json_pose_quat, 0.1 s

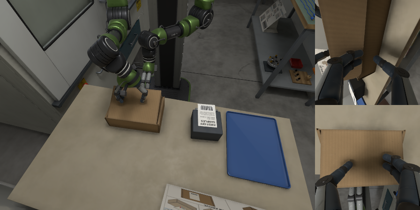R 610 -53 935, 7 -7 -100, 11 -99 8, 70, tips 0 -44 145, 12 43 147, -12 43 146. L 507 -19 870, 82 2 -58, -58 -2 -82, 24, tips 0 22 145, 12 -18 146, -12 -20 146. Base. Camera 993 152 1472, -56 -14 -82, -18 98 -4
{"right": {"position": [0.610, -0.053, 0.935], "rotation": [0.036, 0.997, 0.054, 0.031], "gripper": 0.070, "thumb": [0.000, -0.044, 0.145], "index": [0.012, 0.043, 0.147], "middle": [-0.012, 0.043, 0.146]}, "left": {"position": [0.507, -0.019, 0.870], "rotation": [0.328, -0.636, 0.619, -0.323], "gripper": 0.024, "thumb": [0.000, 0.022, 0.145], "index": [0.012, -0.018, 0.146], "middle": [-0.012, -0.020, 0.146]}, "base": [0.000, 0.000, 0.000]}

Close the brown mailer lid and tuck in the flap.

{"right": {"position": [0.609, -0.053, 0.933], "rotation": [0.037, 0.997, 0.055, 0.031], "thumb": [0.000, -0.044, 0.146]}, "left": {"position": [0.508, -0.018, 0.867], "rotation": [0.324, -0.639, 0.622, -0.316], "gripper": 0.026, "thumb": [0.000, 0.023, 0.145], "index": [0.012, -0.020, 0.146], "middle": [-0.012, -0.021, 0.146]}}
